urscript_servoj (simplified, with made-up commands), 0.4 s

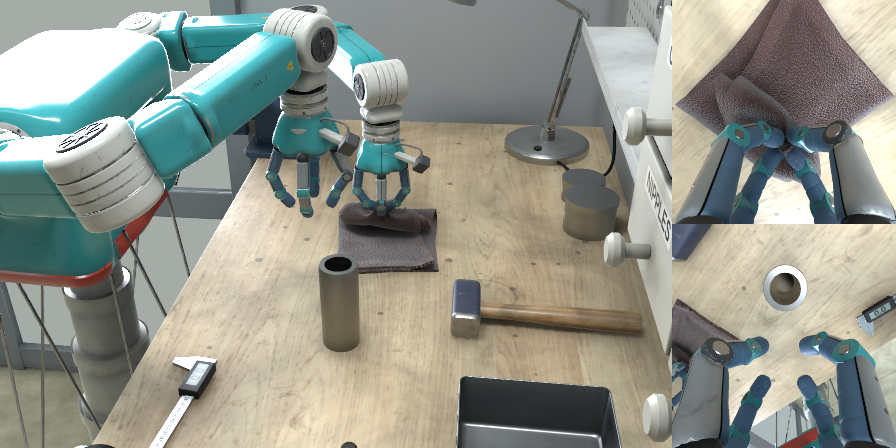R joints 98 59 -66 96 107 -102 -122, 459 -212 204, 0 0 -100, -100 -5 0, 41, tips 0 -27 123, 27 0 123, 0 27 123, -27 0 123. L joints 95 22 -76 64 -84 89 -22, 525 26 65, 0 0 -100, 12 -99 0, 7, tips 0 12 119, 9 0 118, 0 -9 118, -9 0 118. Torso joints 418. Camera 662 -1116 696, -16 85 -50, 99 16 -4
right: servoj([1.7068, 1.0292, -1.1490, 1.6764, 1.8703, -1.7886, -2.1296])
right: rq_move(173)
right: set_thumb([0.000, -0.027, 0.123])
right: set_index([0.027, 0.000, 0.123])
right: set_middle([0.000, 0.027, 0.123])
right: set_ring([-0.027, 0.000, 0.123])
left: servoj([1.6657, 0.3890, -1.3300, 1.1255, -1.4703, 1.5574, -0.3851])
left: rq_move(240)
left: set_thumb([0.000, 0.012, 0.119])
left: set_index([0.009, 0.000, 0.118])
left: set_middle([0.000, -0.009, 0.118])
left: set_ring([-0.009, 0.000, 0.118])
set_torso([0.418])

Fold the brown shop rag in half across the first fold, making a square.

right: set_thumb([0.000, -0.028, 0.123])
right: set_middle([0.000, 0.027, 0.124])
left: servoj([1.6605, 0.3699, -1.3351, 1.1099, -1.4774, 1.5453, -0.3846])
left: rq_move(255)
left: set_thumb([0.000, -0.008, 0.106])
left: set_index([-0.018, 0.000, 0.097])
left: set_middle([0.000, 0.017, 0.097])
left: set_ring([0.017, 0.000, 0.097])
